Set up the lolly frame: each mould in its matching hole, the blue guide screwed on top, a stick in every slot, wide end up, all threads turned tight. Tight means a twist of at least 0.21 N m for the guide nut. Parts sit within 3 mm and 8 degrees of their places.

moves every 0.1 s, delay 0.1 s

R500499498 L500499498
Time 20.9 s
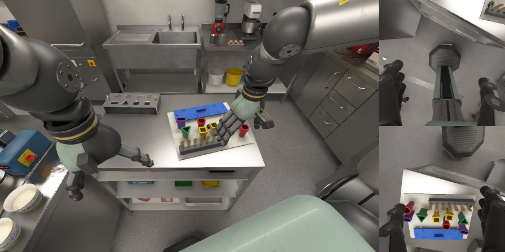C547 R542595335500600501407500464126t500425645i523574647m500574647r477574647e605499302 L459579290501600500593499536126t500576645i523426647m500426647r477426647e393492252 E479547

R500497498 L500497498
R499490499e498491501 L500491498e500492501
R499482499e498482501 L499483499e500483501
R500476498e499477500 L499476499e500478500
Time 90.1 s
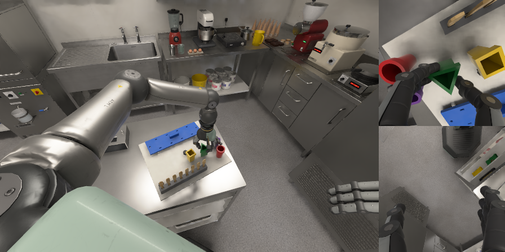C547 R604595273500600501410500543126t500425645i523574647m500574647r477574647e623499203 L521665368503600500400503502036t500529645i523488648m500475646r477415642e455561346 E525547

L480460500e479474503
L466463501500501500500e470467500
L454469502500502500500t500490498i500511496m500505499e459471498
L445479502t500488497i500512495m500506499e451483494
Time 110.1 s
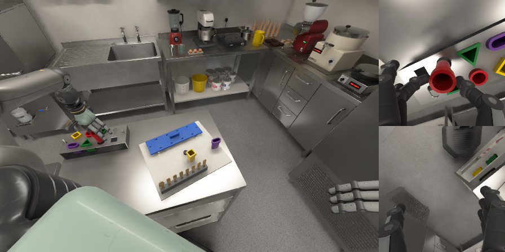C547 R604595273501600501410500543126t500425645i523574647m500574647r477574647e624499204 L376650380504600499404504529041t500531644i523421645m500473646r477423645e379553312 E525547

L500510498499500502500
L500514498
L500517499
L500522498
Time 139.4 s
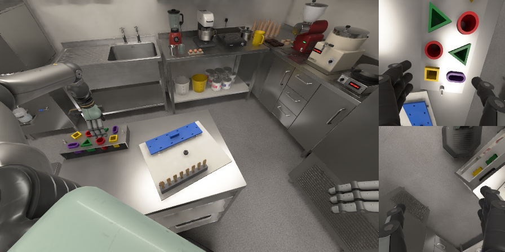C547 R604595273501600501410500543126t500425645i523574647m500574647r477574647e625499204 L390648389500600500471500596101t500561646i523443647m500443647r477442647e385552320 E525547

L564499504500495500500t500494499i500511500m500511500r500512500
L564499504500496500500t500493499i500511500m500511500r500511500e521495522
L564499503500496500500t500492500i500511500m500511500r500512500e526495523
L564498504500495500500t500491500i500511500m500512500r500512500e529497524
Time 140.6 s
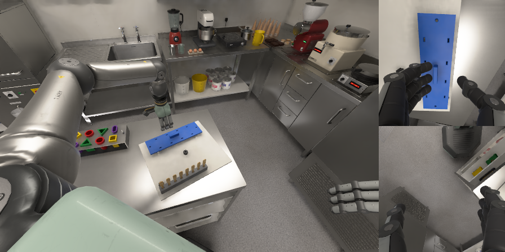C547 R604595273501600501410500543126t500425645i523574647m500574647r477574647e624499203 L468651395500600500453500588041t500535645i523475647m500476647r477475647e423553343 E525547

L516527501500499499500t500496499i500504499m500503499r500504499e525515506
L507522500500499499500t500497500i500501500m500500499r500501500e516510502
L502515499t500495500
L499507498i500499500m500499500
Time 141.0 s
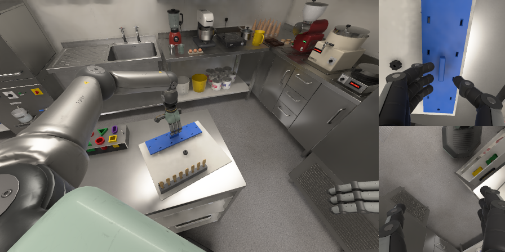C547 R604595273500600501410500543126t500425645i523574647m500574647r477574647e624499203 L477663396500600500451500587033t500529645i523478647m500478646r477478646e433559345 E525547

Lt500497499i500501499m500501500r500501499
Lt500498500i500499500m500500501r500499500
Lr500499500
hold
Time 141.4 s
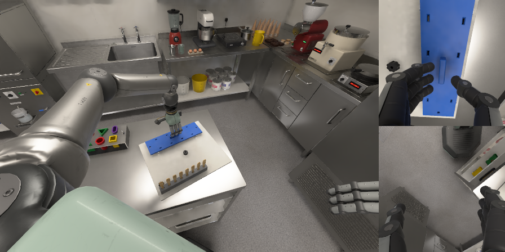C547 R604595273500600501410500543126t500425645i523574647m500574647r477574647e624499203 L477665396500600500451500587030t500525645i523478647m500477647r477477646e433560345 E525547

hold
L499500499
L498500500
hold
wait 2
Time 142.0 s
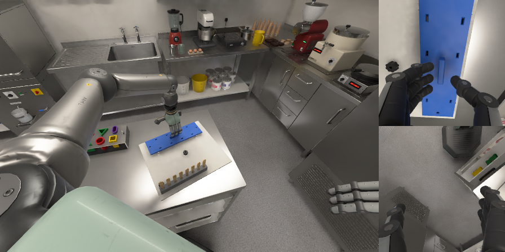C547 R604595273501600501410500543126t500425645i523574647m500574647r477574647e624499203 L477665396500600500451500587029t500525645i523477647m500477647r477477646e433560345 E525547

L501506499499500500500t500499500i500501500m500501500r500501500
L502513499498499499500i500502500m500503500
L502517498498499499500t500495500i500505500m500506500r500505500
L500518499499500499500i500505500m500506500
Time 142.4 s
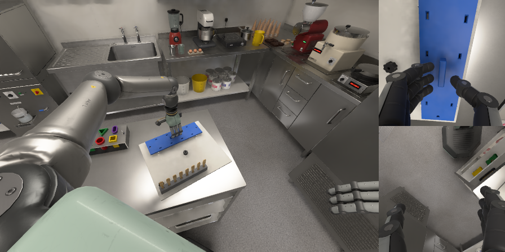C547 R604595273501600501410500543126t500425645i523574647m500574647r477574647e624499203 L477669396501600498450502587027t500524645i523478647m500479647r477478646e435562346 E525547

L500514499i500505500r500505500
L499509498500500500500t500499500i500501500m500501500r500501500
Lt500494498i500503499m500504499r500503499
Lt500499500i500501500m500501500r500501500
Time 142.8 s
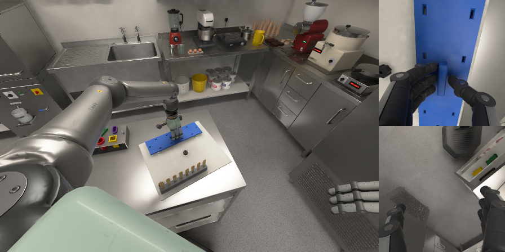C547 R604595273501600501410500543126t500425645i523574647m500574647r477574647e624499203 L477675396501600498450503587018t500520645i523483647m500484647r477482646e438566345 E525547

L500499499t500499500m500502499
Lt500494498i500504499m500504498r500504499
Lt500499501i500502500m500503500r500502500
Lt500497501i500505501m500504501r500504501
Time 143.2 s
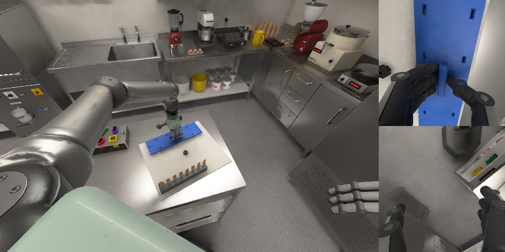C547 R604595273500600501410500543126t500425645i523574647m500574647r477574647e624499203 L478675396501600498450503587012t500516644i523485646m500486646r477485646e438566345 E525547

Lt500503501i500504501m500498501r500503501
Li500505500r500504500
Li500501499r500506499
Lr500506500
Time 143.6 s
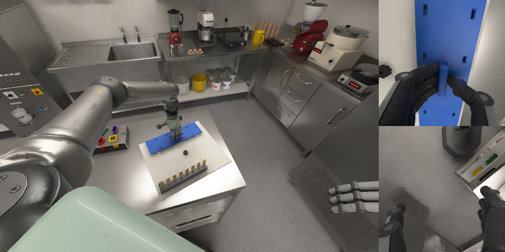C547 R604595273500600501410500543126t500425645i523574647m500574647r477574647e624499203 L478675396501600498450503587016t500519645i523488647m500485647r477488647e438566345 E525547

Lt500498499i500503499m500502499r500501499
Lt500489496i500507498m500506498r500504498
Lt500481492i500510496m500510496r500507496
Lt500479491i500511496m500510497r500510496
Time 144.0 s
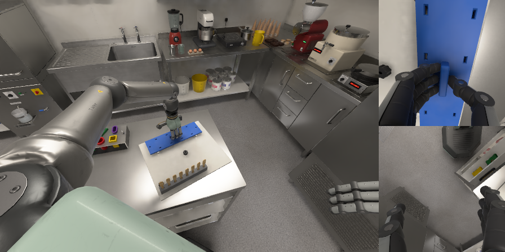C547 R604595273500600501410500543126t500425645i523574647m500574647r477574647e624499203 L477675396501600498450503587012t500517644i523490646m500488646r477489646e438566345 E525547

Li500512495m500508497
hold
Lr500511495
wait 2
L499488499
L497476499
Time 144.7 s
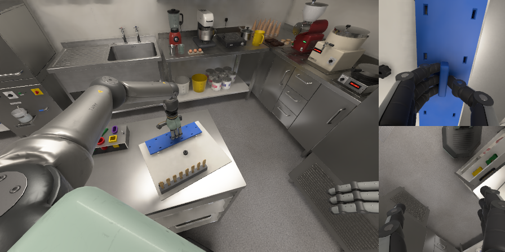C547 R604595273500600501410500543126t500425645i523574647m500574647r477574647e624499203 L477674396501600497450503587009t500516644i523490646m500489645r477490646e437566345 E525547

L491465499
L483459497500501500500
L472461496500502500500
L462469495500503500500
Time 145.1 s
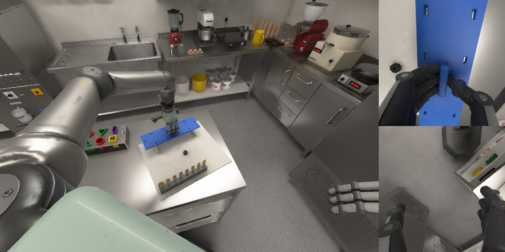C547 R604595272500600501410500543126t500425645i523574647m500574647r477574647e624499203 L472660395501600498451502587009t500516644i523490646m500489645r477490646e430559345 E525547

L454479494500504500500
L451485494499504500500
L449491494499504500500e470491487
L449494495500504500500
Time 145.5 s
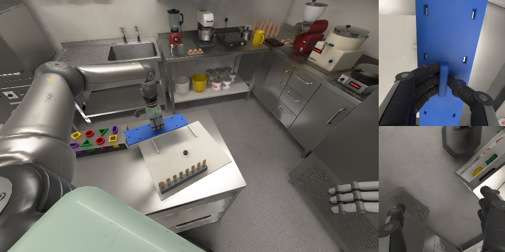C547 R604595273500600501410500543126t500425645i523574647m500574647r477574647e624499203 L452652394501600497456503590009t500516644i523490646m500489645r477490646e414553340 E525547

L449497494500503500500
L449498493500503500500
L448498494500504500500
L449498495500504500500
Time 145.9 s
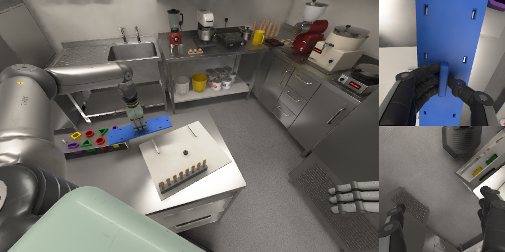C547 R604595273500600501410500543126t500425645i523574647m500574647r477574647e624499203 L430651391501600498461503592009t500516644i523490646m500489645r477490646e400552332 E525547

L449498494500504501500
L449498494500504501500
L449498494500504500500
L449498494500503500500
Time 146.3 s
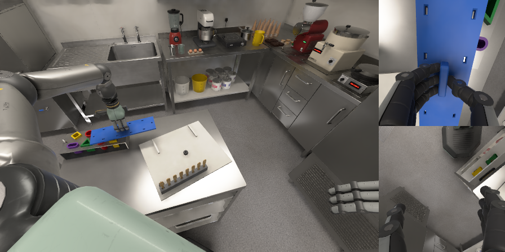C547 R604595273501600501410500543126t500425645i523574647m500574647r477574647e624499203 L407651390500600497467503594009t500516644i523490646m500489645r477490646e391552325 E525547

L450497494500503500500
L450497494500504500500
L450498494500504501500
L452498494501503501500
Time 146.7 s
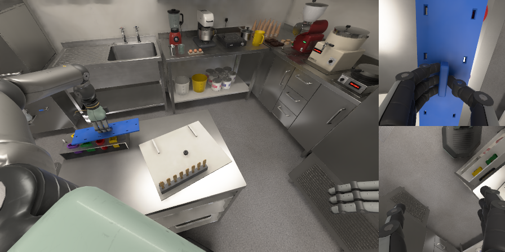C547 R604595273501600501410500543126t500425645i523574647m500574647r477574647e625499203 L384651388501600497472503596009t500516644i523490646m500489645r477490646e387553321 E525547

L459498495501503500500
L467499496500503500500
L478501497
L488502497
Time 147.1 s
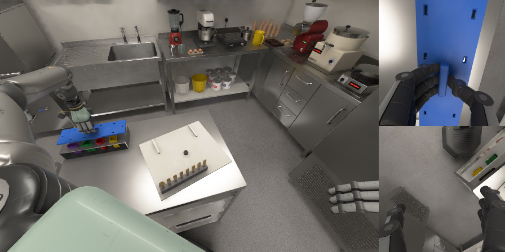C547 R604595273501600501410500543126t500425645i523574647m500574647r477574647e625499204 L367652386500600497477503597009t500516644i523490646m500489645r477490646e387554321 E525547

L495500498
hold
hold
hold
Lt500482492i500513494r500510496
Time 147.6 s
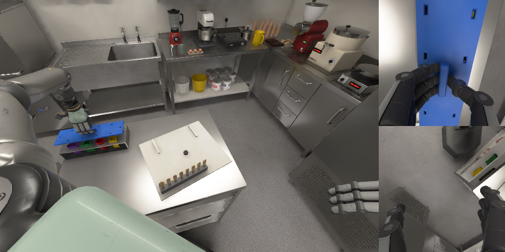C547 R604595273501600501410500543126t500425645i523574647m500574647r477574647e625499203 L365653386500600497477503597009t500516644i523490646m500489645r477490646e388555322 E525547

hold
L503498498
hold
hold
hold
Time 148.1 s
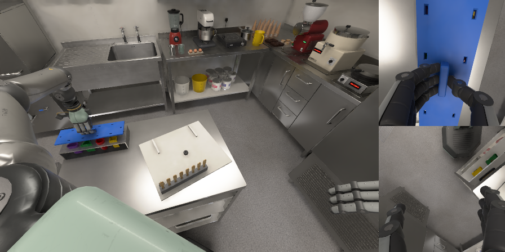C547 R604595273501600501410500543126t500425645i523574647m500574647r477574647e625499203 L365653386500600497477503597009t500516644i523490646m500489645r477490646e387555321 E525547

L500500497e502498502
L501502496499499500500e504499504
L501501497e505501505
Le503502503
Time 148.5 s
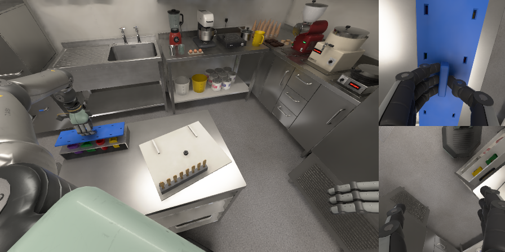C547 R604595273501600501410500543126t500425645i523574647m500574647r477574647e625499204 L365654385500600496476504597009t500516644i523490646m500489645r477490646e388555322 E525547

hold
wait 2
L501498498
L501499498500500499500
L501501498
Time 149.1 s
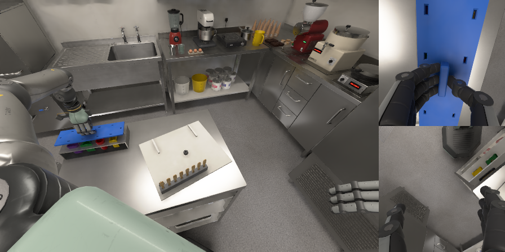C547 R604595273501600501410500543126t500425645i523574647m500574647r477574647e625499203 L365654385500600496476504597009t500516644i523490646m500489645r477490646e388555322 E525547

L501503498
L501503498
L501503498
L501503498
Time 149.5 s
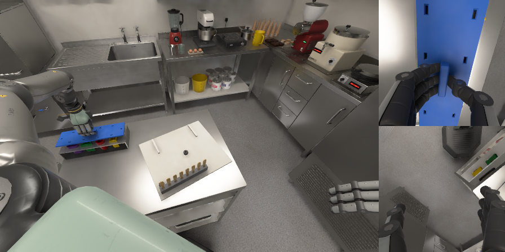C547 R604595273501600501410500543126t500425645i523574647m500574647r477574647e625499203 L365656385501600496476504597009t500516644i523490646m500489645r477490646e389556323 E525547

L501503498500500500500
L500503498
L500503498
L501503498
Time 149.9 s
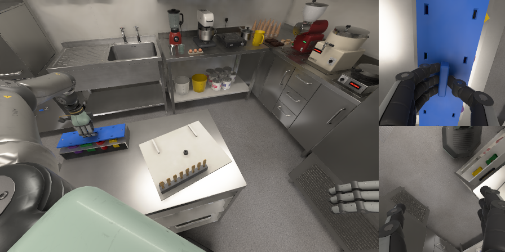C547 R604595273501600501410500543126t500425645i523574647m500574647r477574647e625499203 L365658385501600496476505597009t500516644i523490646m500489645r477489646e390557323 E525547

L501503499
L501502499
L501501498
hold
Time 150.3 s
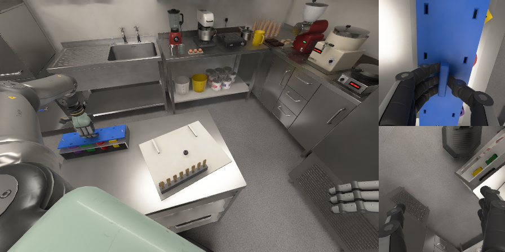C547 R604595273501600501410500543126t500425645i523574647m500574647r477574647e624499204 L365660386501600496476505597009t500516644i523490646m500489645r477489646e390558324 E525547

hold
L501500498t500489496i500508497m500505498r500507497
L501499499t500498500i500501500m500501500r500501500
Lt500501500i500499500m500499500r500499500
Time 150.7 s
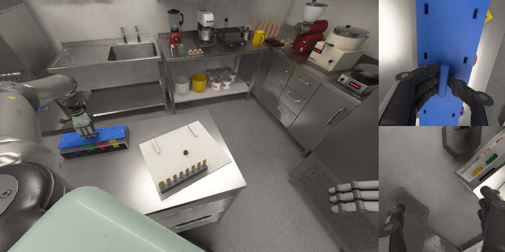C547 R604595273501600501410500543126t500425645i523574647m500574647r477574647e624499204 L365660386501600496476504597010t500517644i523489646m500489646r477488647e390558324 E525547

L501498498i500501500m500501500r500501500
L501490498i500500499m500500499r500500499
L501481499
L501479499499500500500t500502499i500497499m500496499r500496499
L501483498t500507500i500489500m500490501r500490500
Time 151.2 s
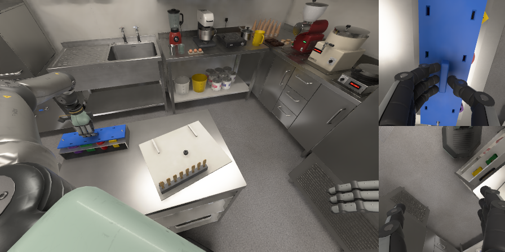C547 R604595273501600501410500543126t500425645i523574647m500574647r477574647e625499203 L365656385501600496476504597012t500518645i523489646m500488645r477488646e389556323 E525547

L501490498t500511500i500486500m500487501r500486500
Lt500512501i500486501m500487502r500487501
Lt500508501
Lt500504500
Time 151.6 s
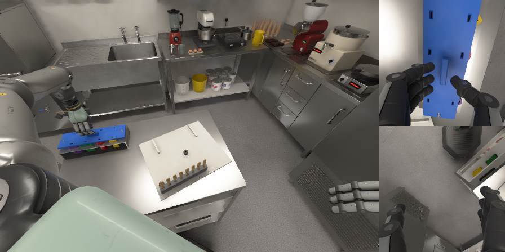C547 R604595273501600501410500543126t500425645i523574647m500574647r477574647e624499204 L365652386501600495476505597031t500526644i523477646m500477646r477476646e389555324 E525547

L501499498t500501500m500498500
hold
Lt500502501i500495501m500497500r500495501
Lt500513504i500483502m500486503r500483502
Lt500526504i500457500m500470503r500457500
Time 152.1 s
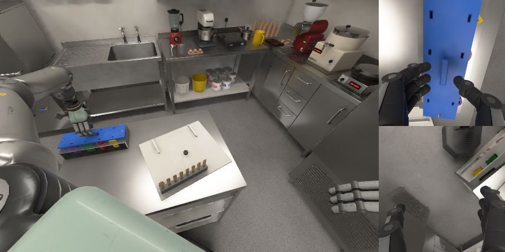C547 R604595273501600501410500543126t500425645i523574647m500574647r477574647e624499204 L365652386501600495476505597040t500530645i523472647m500472647r477472647e389555324 E525547

Lt500537501i500435485m500461500r500437487
Lt500535498i500443481m500466497r500443481
hold
Lt500514496
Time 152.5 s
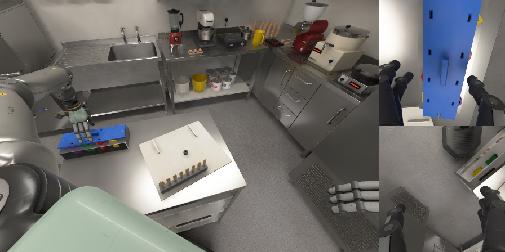C547 R604595273501600501410500543126t500425645i523574647m500574647r477574647e624499204 L365652386501600495476505597109t500561649i523413640m500435649r477413641e389555324 E525547

Lt500507497i500494495r500494495
Lt500504498
L504494497500502500500t500499499m500503500
L510488493500504500500t500494500m500507500
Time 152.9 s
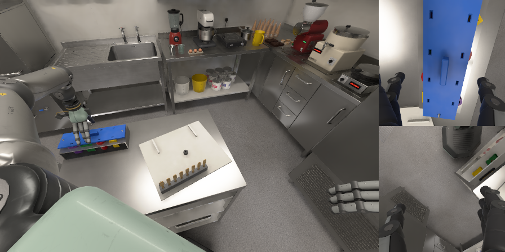C547 R604595273501600501410500543126t500425645i523574647m500574647r477574647e624499204 L365652386501600495476505597126t500574645i523398630m500426647r477398630e389555324 E525547

L521486485500507500500t500491500m500510500
L536488475501511500500t500489499m500510499
L547493469501515499500t500490499m500510499
L552496466501517499500t500492500m500510500
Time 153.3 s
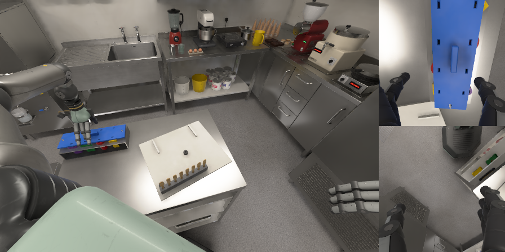C547 R604595273501600500410500543126t500425645i523574647m500574647r477574647e624499203 L375648380500600495486505599112t500566645i523398629m500437647r477398630e380552314 E525547

L554498466500518499500t500494500m500511500
L555499466500518499500t500494500m500511500
L555500466500518499500t500494500m500512500
L555500465500518499500t500493500m500512500
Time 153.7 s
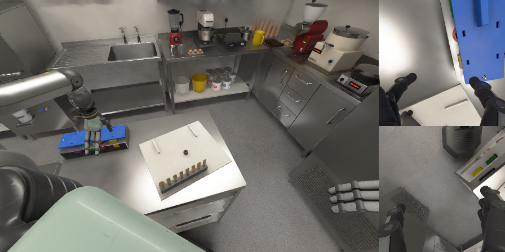C547 R604595273501600501410500543126t500425645i523574647m500574647r477574647e624499204 L398647366500600496513504599091t500558645i523398629m500449647r477398630e373554304 E525547

L554499465500518499500t500492500m500512500
L555499464500518500500t500491500m500512500
L554500465500518500500t500491500m500512500
L555499466500518499500t500491500m500510500
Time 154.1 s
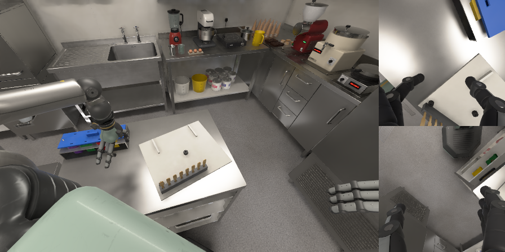C547 R604595273501600501410500543126t500425645i523574647m500574647r477574647e624499204 L421647352498600498539503592070t500550645i523398629m500463647r477398630e374554304 E525547

Re500499501 L554501466499518499500t500491500m500505500e520493529
L553503466499518500500t500491500m500504500e528492537
L550507468500517500500t500490500m500502500e534494539
L546514470500516499500t500489500e539498538
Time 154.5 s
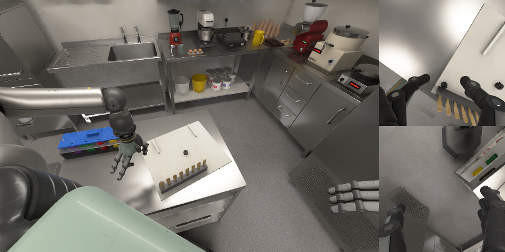C547 R604595273501600501410500543126t500425645i523574647m500574647r477574647e624499204 L445648337498600498562503578052t500541645i523398629m500471647r477398630e382552317 E525547

L539519475500513499500t500498499m500504499
L531525479500510499500t500492498i500503503m500513496r500502501
L521529485500507499500t500497499i500499500m500499500r500500499
L512531491500505500500m500500501r500499499
